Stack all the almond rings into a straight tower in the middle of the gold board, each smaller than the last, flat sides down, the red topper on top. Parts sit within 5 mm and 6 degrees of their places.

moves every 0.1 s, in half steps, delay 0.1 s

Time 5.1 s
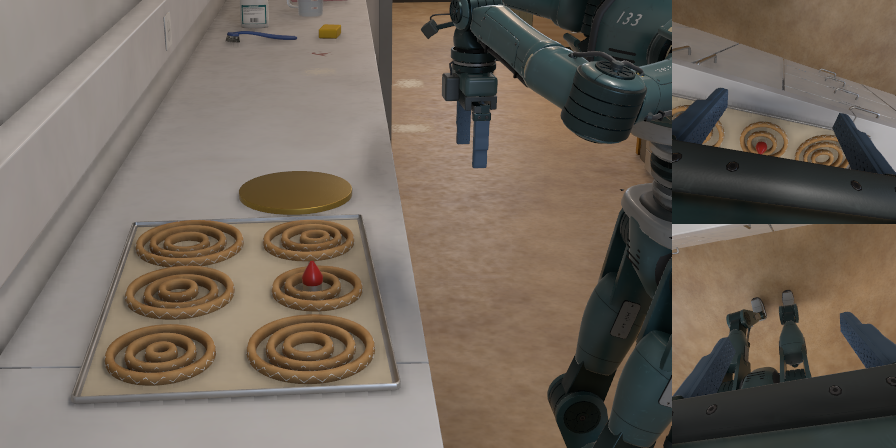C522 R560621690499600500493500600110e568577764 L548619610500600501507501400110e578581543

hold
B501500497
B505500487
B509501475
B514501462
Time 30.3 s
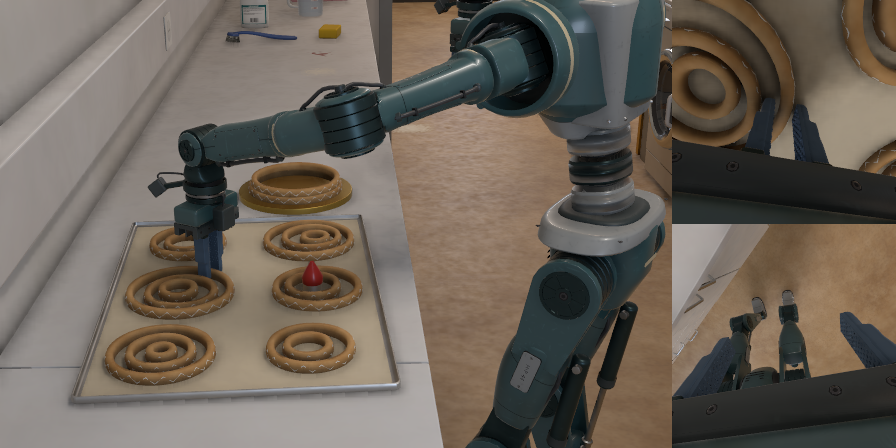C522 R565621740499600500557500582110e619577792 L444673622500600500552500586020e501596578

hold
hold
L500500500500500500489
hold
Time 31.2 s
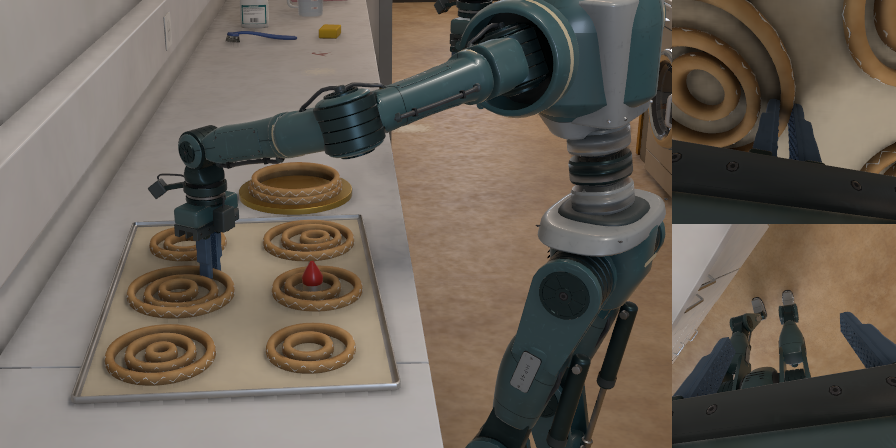C522 R565621740499600500557500582110e619577792 L444671622500600500552500585011e501595577

L513450526500510500500
L527452553500522500500
L538462577500530500500
L546474591498532500500
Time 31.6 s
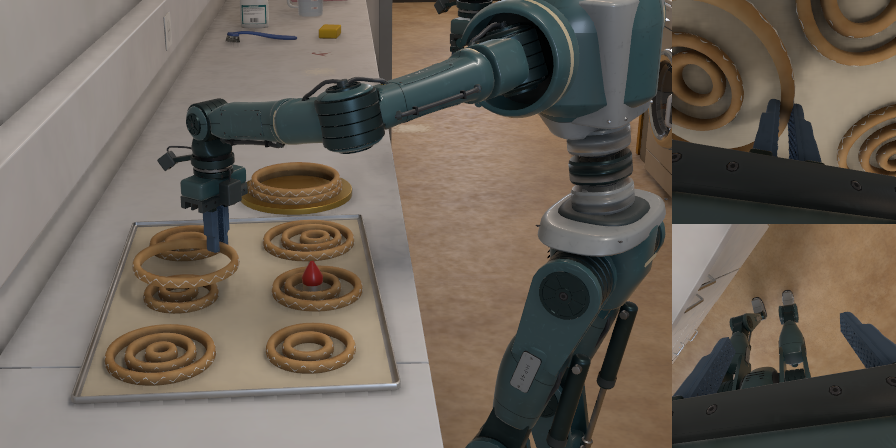C522 R565621740499600500557500582110e619577792 L450662632500600501563500578011e501594578

L549482599498534500500
L551486601500534500500
L551490599500532500500e473506551
L551490601500534498500e473502555
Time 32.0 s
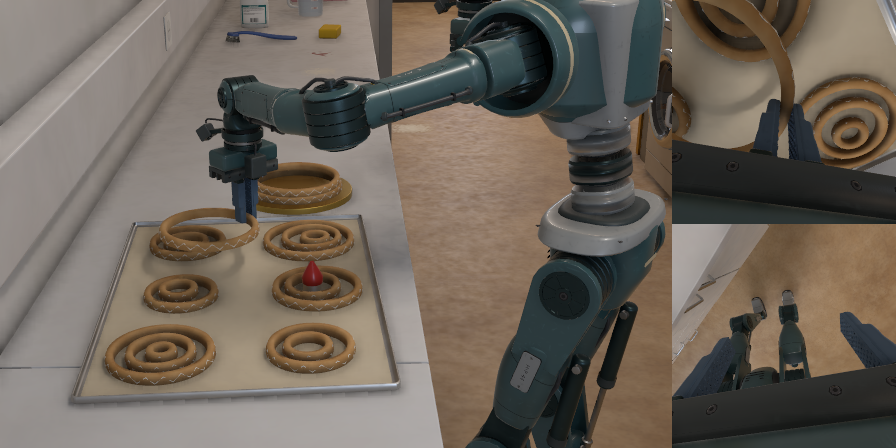C522 R565621740499600500557500582110e619577792 L461658654500600500580500560011e495595587

L553492601500534498500
L551496599500534500500
L553498601500534500500
L551496601500532500500
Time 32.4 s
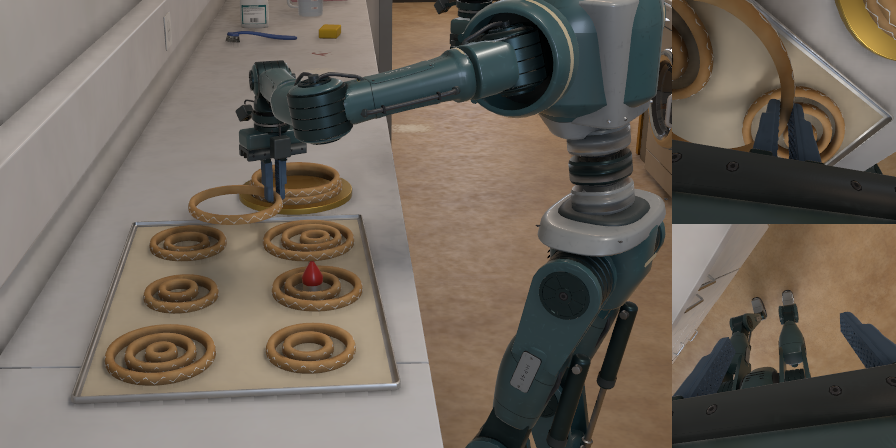C522 R565621740499600500557500582110e619577792 L472657675500600500593500537011e490597603

L549498601500532500500
L551500601502534500500
L551502599502534500500
L551504601500534500500
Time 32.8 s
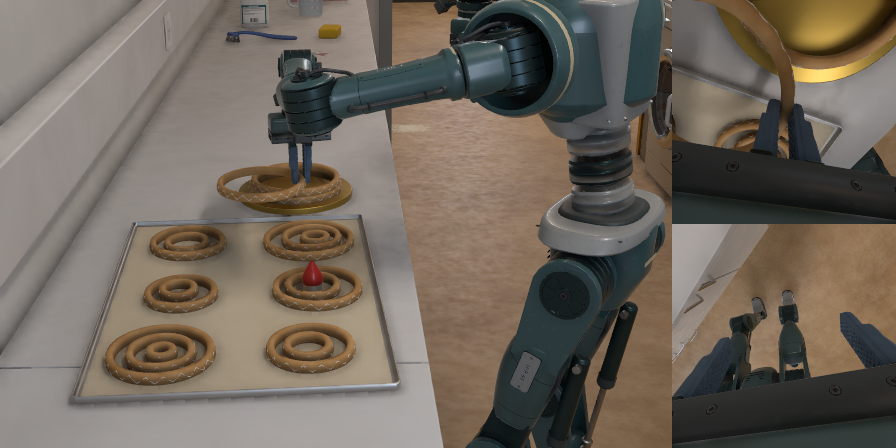C522 R565621740499600500557500582110e619577792 L483657697500600500599500513011e488600622

L551506601500534502500
L550510595500532502500
L540514577500526500500
L529516557502520500500
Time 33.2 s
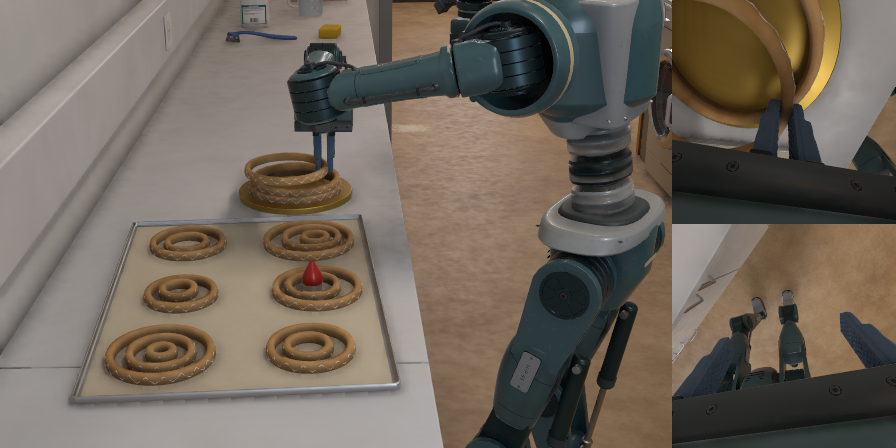C522 R565621740499600500557500582110e619577792 L494660717500600499599500490011e491601642

L515512528502510500500
hold
L500500500
hold
hold
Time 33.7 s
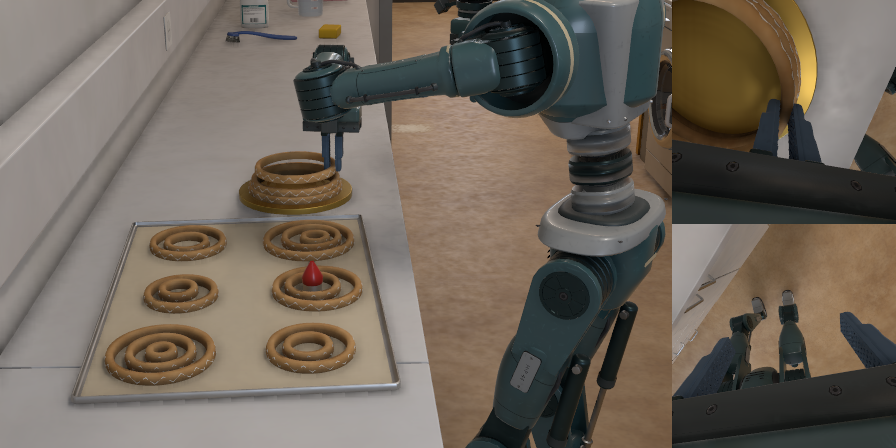C522 R565621740499600500557500582110e619577792 L496661721500600500599500485011e492602646

L498502500
L498506498
L500508498
L500508498
L500510500
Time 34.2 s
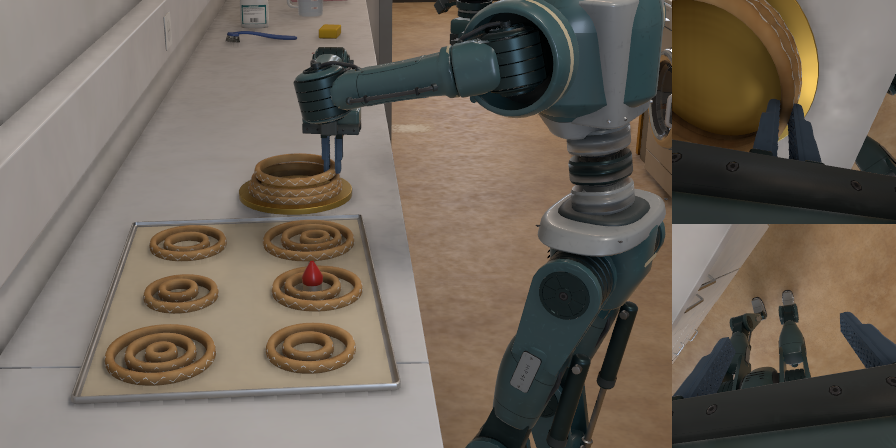C522 R565621740499600500557500582110e619577792 L496663720500600500599500485011e492603645

L500510500
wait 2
L500500500
hold
L500500500500500500509
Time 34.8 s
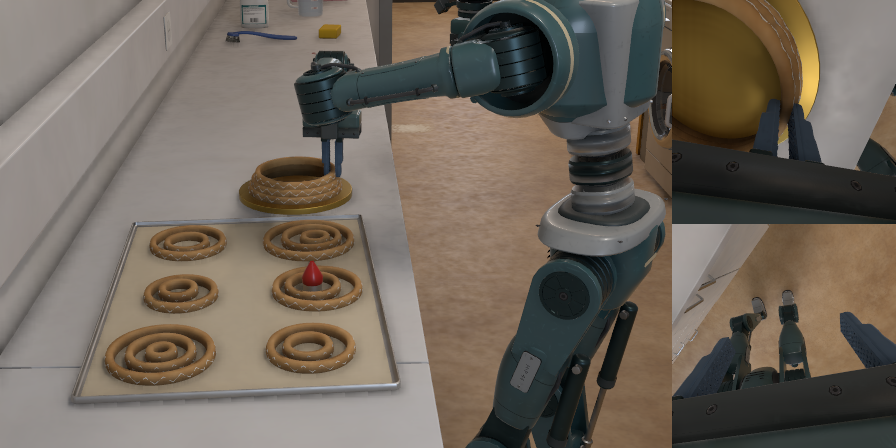C522 R565621740499600500557500582110e619577792 L496664720500600500599500485011e492603645

hold
hold
hold
L500498500
L500484500
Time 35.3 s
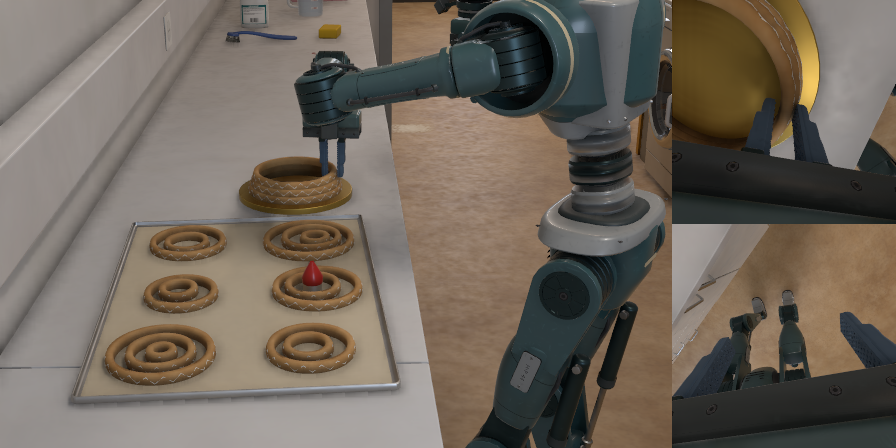C522 R565621740499600500557500582110e619577792 L496664720500600500599500485020e492603645

L498470496
L487468472
L471474443
L460482421
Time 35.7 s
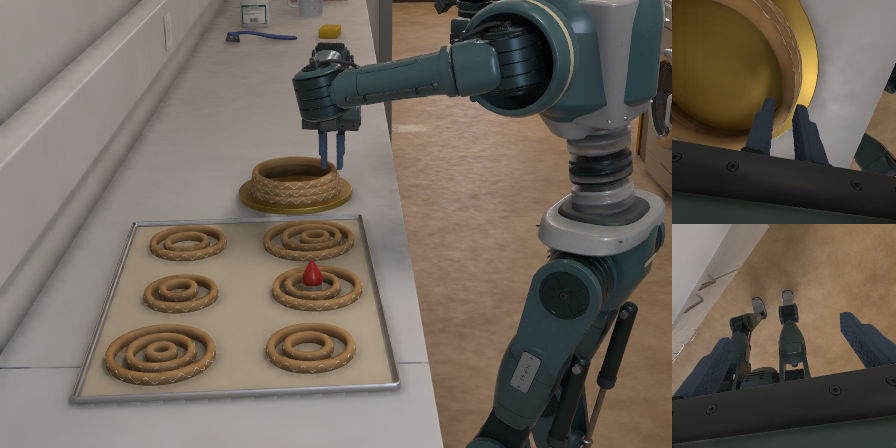C522 R566621740499600500557500582110e619577792 L494658716500600500599500485020e490601639

L456490409
L454498405
L454504405
L454508405
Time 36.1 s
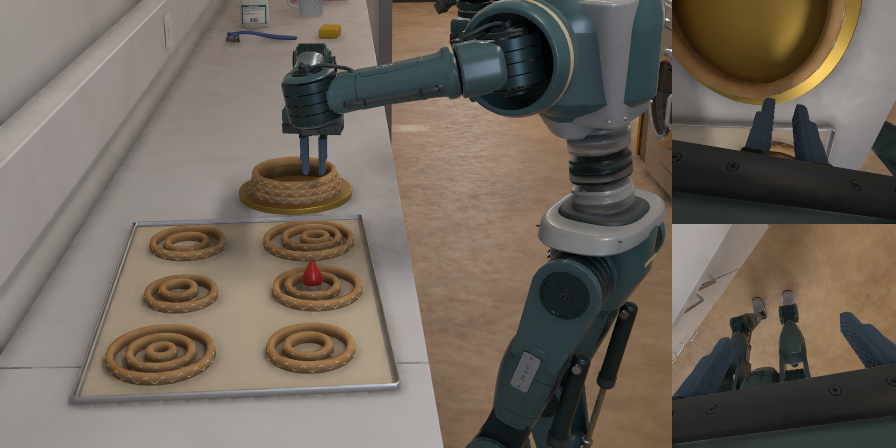C522 R565621740499600500557500582110e619577792 L484657697500600501599500485020e488599619

L454510403498500500500
L454514403
L454518407
L454524409
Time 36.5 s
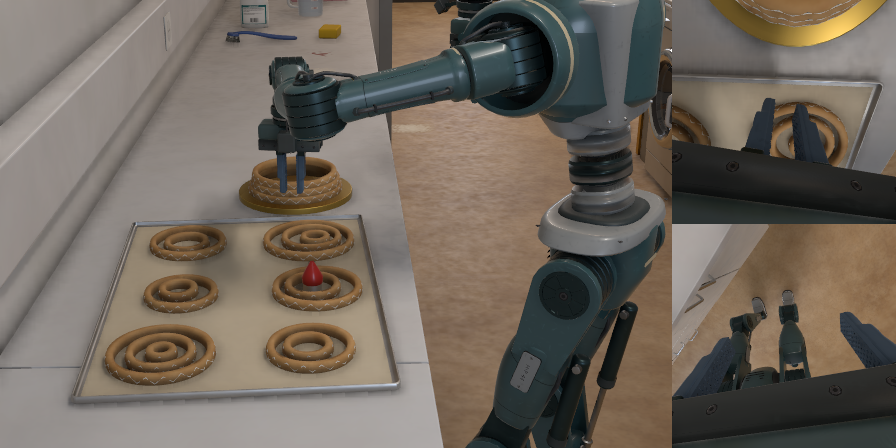C522 R565621740499600500557500582110e619577792 L474659676500600500599500485020e490598601

L460532415e520490438
L470538435
L481538460
L490524482
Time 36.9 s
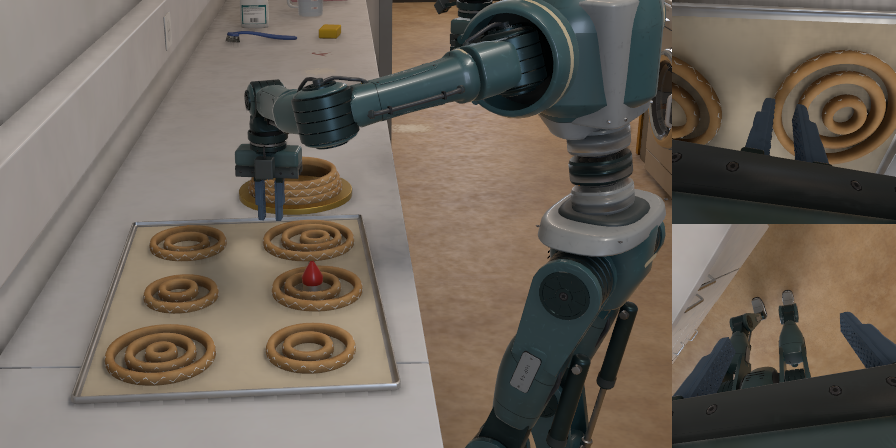C522 R566621740499600500557500582110e619577792 L466666661500600500599500485020e494597591

hold
L500500500
hold
hold
L500502502
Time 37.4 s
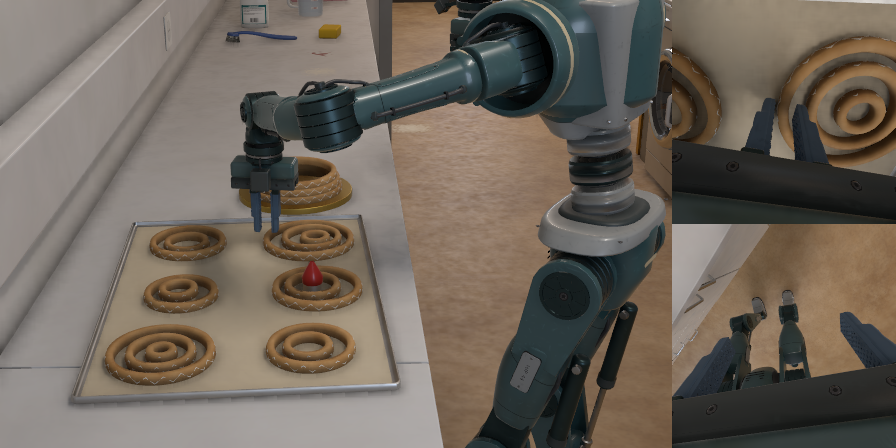C522 R565621740499600500557500582110e619577792 L466668659500600500599500485020e494598591

L502504502
L502506502
L502506502
L502508500
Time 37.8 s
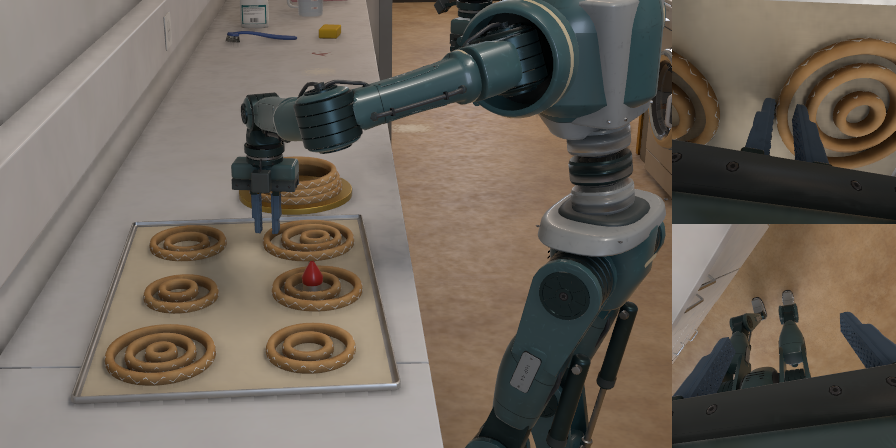C522 R565621740499600500557500582110e619577792 L466669660500600500599500485020e494598591

L500510500
L500512500
L500512500
L500512500
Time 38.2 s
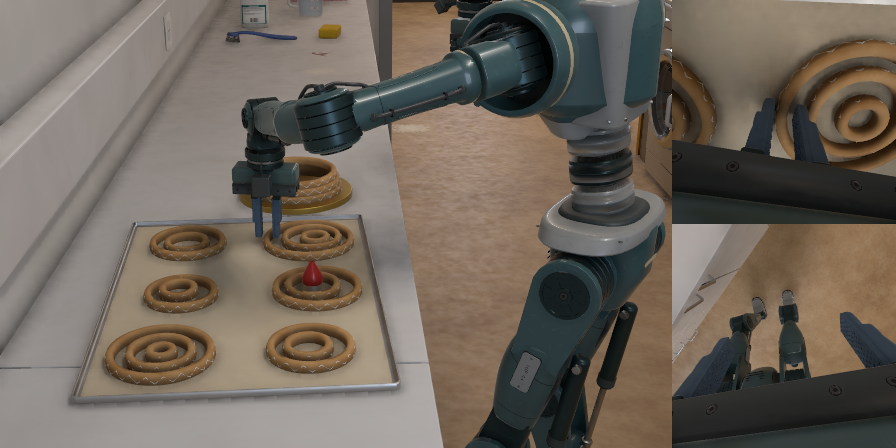C522 R565621740499600500557500582110e619577792 L466672659500600500599500485020e494599592

L500510500
L500506500
hold
hold
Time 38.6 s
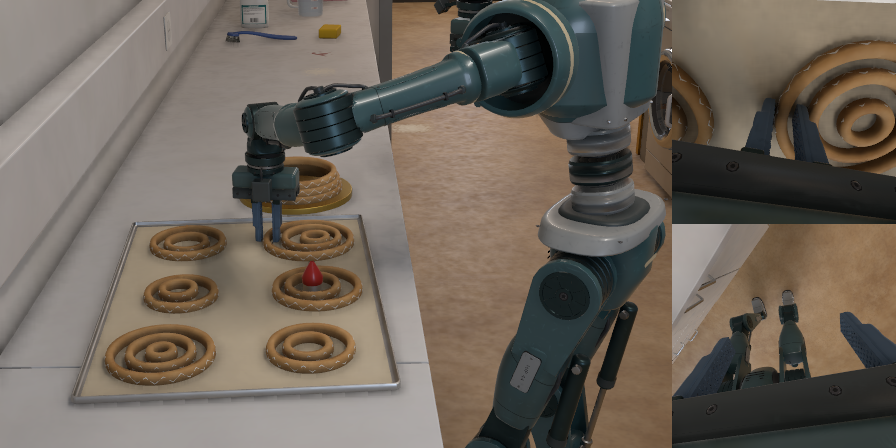C522 R565621740499600500557500582110e619577792 L466673659500600500599500485020e494600592

L500500500500500500489
hold
hold
hold
L500496500
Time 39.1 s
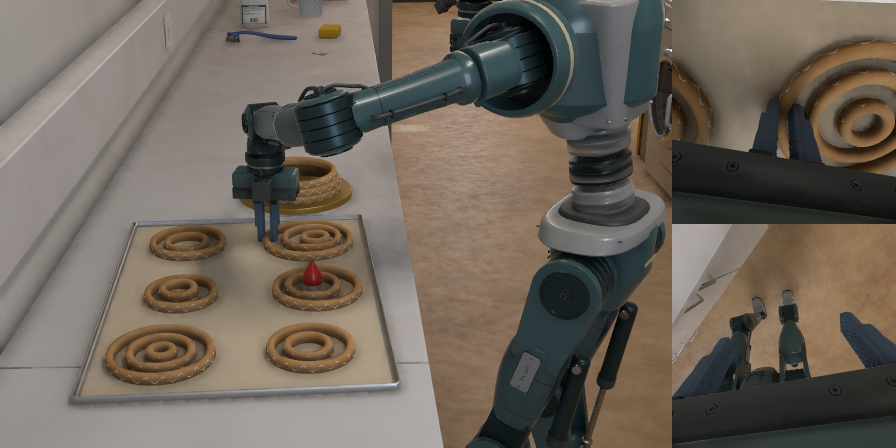C522 R565621740499600500557500582110e619577792 L466673659500600500599500485011e494600592

L500478500500500500497
L500456504
L497442522500492500500
L495438546500480500500
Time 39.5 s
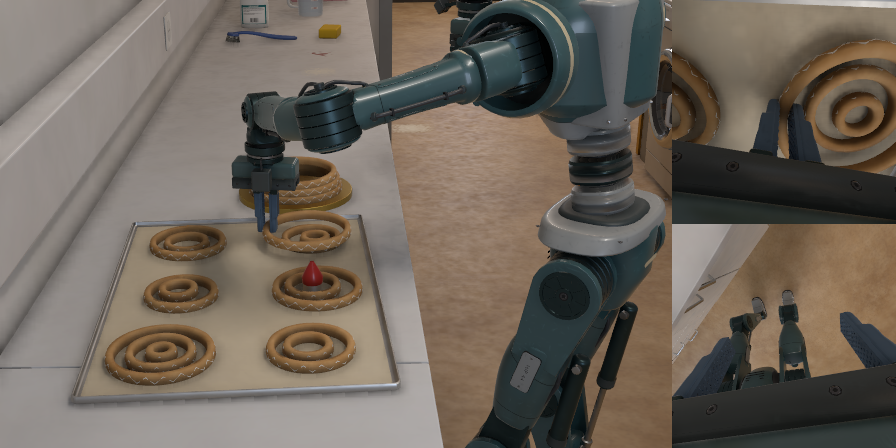C522 R565621740499600500557500582110e619577792 L466665661500600500599500487011e493597592

L492444574500474500500
L490452594500472500500
L489464604500470498500
L489472608500470500500
